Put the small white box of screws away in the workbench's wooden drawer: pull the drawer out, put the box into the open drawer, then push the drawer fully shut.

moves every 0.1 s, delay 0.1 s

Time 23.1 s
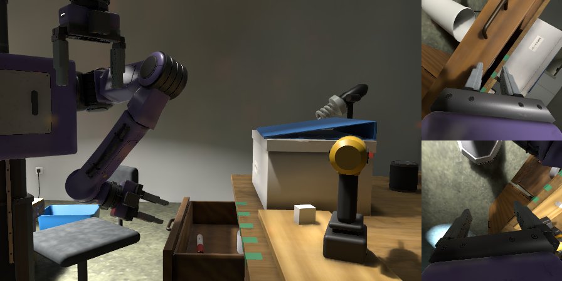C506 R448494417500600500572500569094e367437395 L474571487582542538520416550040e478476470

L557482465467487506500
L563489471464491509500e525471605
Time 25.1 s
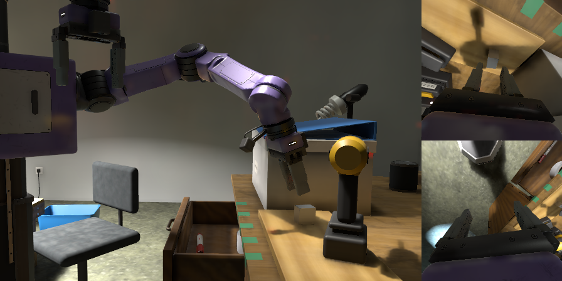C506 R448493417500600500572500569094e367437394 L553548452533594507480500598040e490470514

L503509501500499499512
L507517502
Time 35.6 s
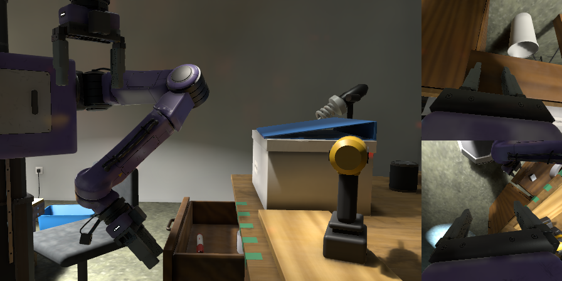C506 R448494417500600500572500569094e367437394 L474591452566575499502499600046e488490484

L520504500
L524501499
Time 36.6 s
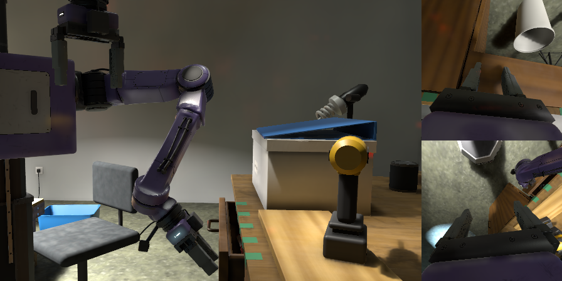C506 R448493417500600500572500569094e367437394 L511593451566575499502500600046e492487503

L550499499
L538499499
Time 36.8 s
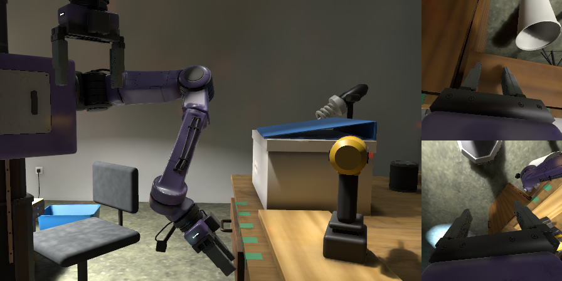C506 R448493417500600500572500569094e367437394 L519593451566575499502500600046e493488505

L526499499
hold
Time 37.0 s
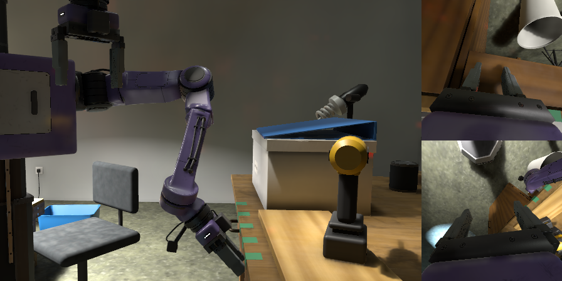C506 R448493417500600500572500569094e367437394 L522593451566575499502500600046e493488506

hold
hold
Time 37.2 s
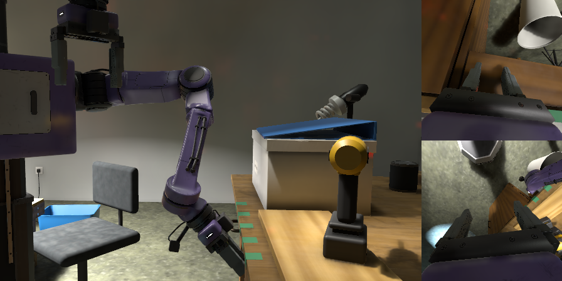C506 R447493417500600500572500569094e367437395 L522593451566575499502500600046e493488506

hold
hold
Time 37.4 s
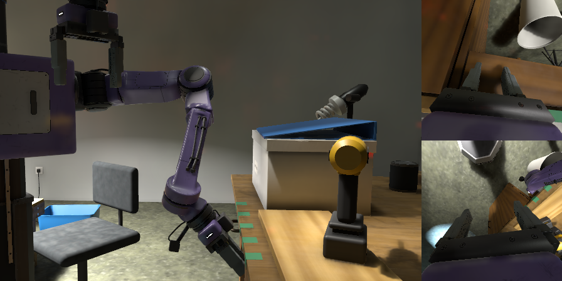C506 R447493417500600500572500569094e367437395 L522593451566576499502500600046e493488506

L502497500500500498540
L491496500500500498540
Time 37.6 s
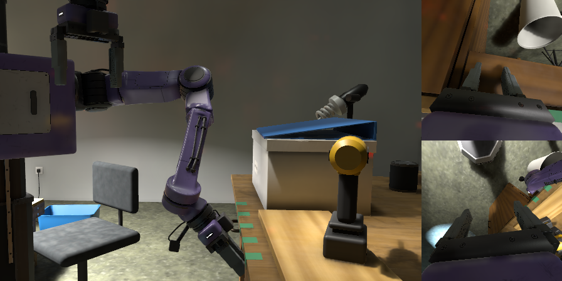C506 R447493417500600500572500569094e367437395 L522593451566575499502500600055e493488506

L473495502500500498539
L453494503
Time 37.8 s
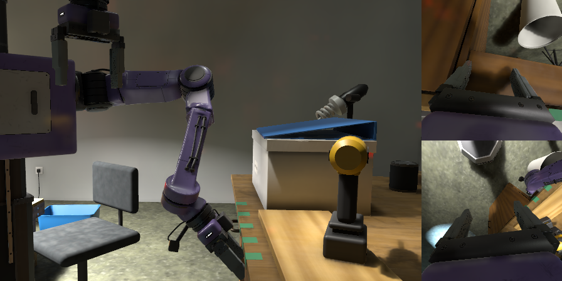C506 R448494417500600500572500569094e367437394 L520592451566575499502500600094e493487506

L440491502e498494485
L437491502e497497481
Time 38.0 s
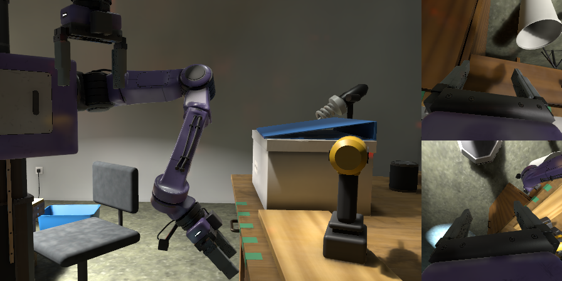C506 R448494417500600500572500569094e367437394 L511591452567574499502500600094e492486503

L446493501
L459496501
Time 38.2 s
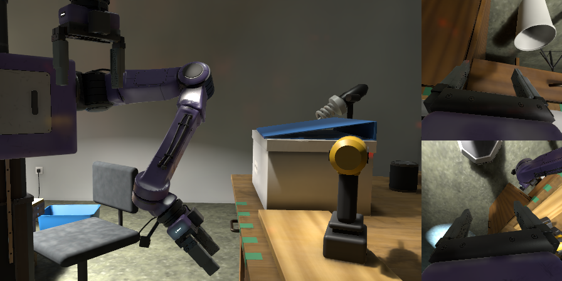C506 R448494417500600500572500569094e367437394 L500589452567574498503500600094e492485500

L475497501
hold
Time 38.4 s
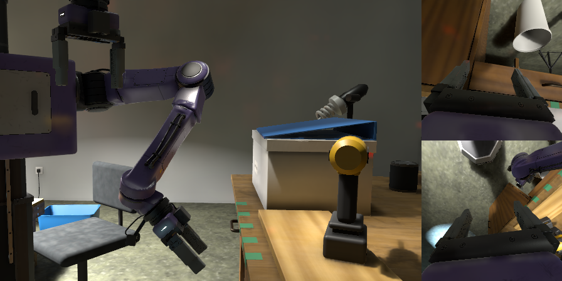C506 R448494417500600500572500569094e367437394 L496589452567574498502500600094e491485498

hold
hold
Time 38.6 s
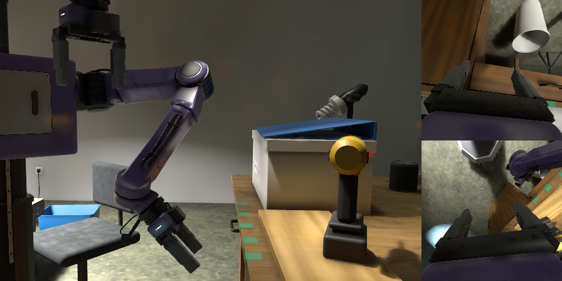C506 R448493417500600500572500569094e367437394 L495589452567574498502500600094e491485497

hold
hold
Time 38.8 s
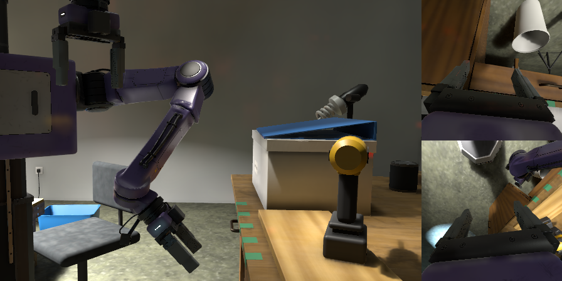C506 R448494417500600500572500569094e367437394 L495589452567574499502500600094e491485497

hold
hold
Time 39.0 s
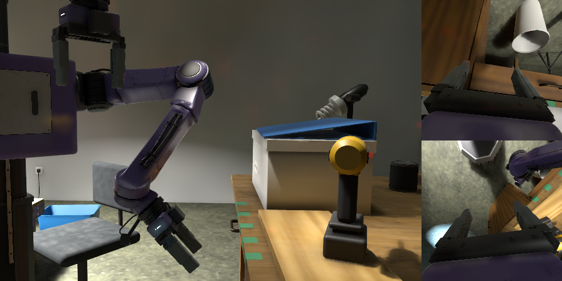C506 R448494417500600500572500569094e367437394 L495589452567574499502500600094e491485497

hold
hold
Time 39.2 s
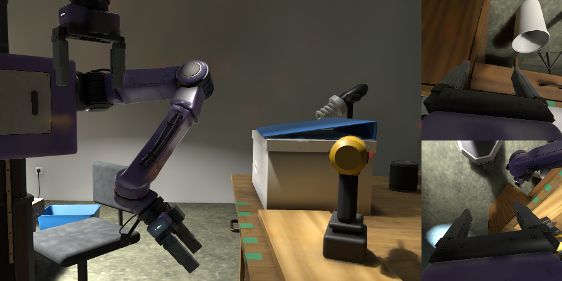C506 R448494417500600500572500569094e367437394 L495589452567574499502500600094e491485497

hold
hold
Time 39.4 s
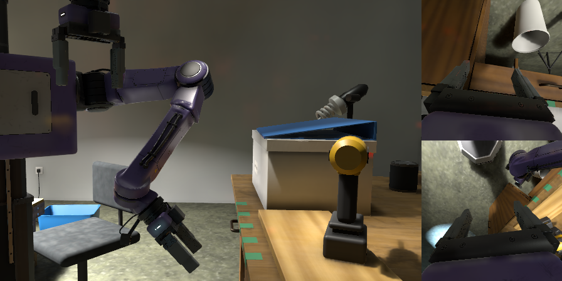C506 R448494417500600500572500569094e367437394 L495589452567574499502500600094e491485497

done
